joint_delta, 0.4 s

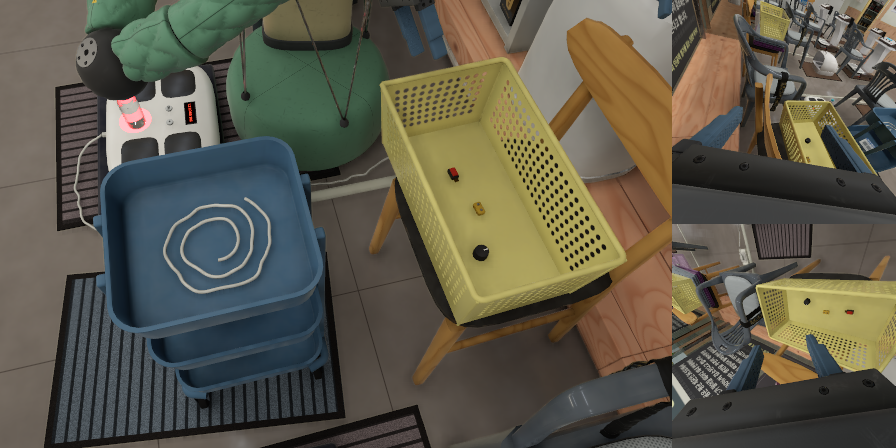R joints 63 12 -60 122 43 -99 151, 636 184 893, 50 39 -77, -73 -29 -62, 60. L joints 25 124 -54 129 -59 -12 -11, 568 631 892, 89 -14 -43, -11 -99 9, 110. Torso joints 465. Camera 1242 13 1471, -47 4 -88, 4 100 2

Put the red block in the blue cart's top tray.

R548466362460468510348492 L500501501501501500500500 T499
